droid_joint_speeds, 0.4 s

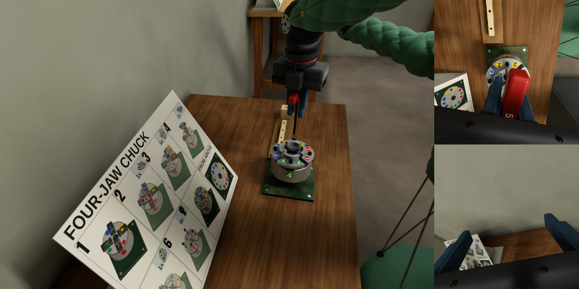R joints 56 76 3 131 -102 82 58, 552 -456 1308, 94 16 -30, 4 -93 -37, 110. L joints 144 14 -123 116 137 -61 134, 562 -85 1019, 0 0 -100, -87 50 0, 15. Torso joints 480. Camera 712 542 1416, 6 -79 -61, -100 -2 -8

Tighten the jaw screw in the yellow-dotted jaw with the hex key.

[0.01, 0.00, -0.01, 0.00, 0.00, 0.00, 0.00, 0.00, -0.04, 0.01, 0.01, 0.02, -0.05, 0.03, -0.06, 1.00, 0.000]
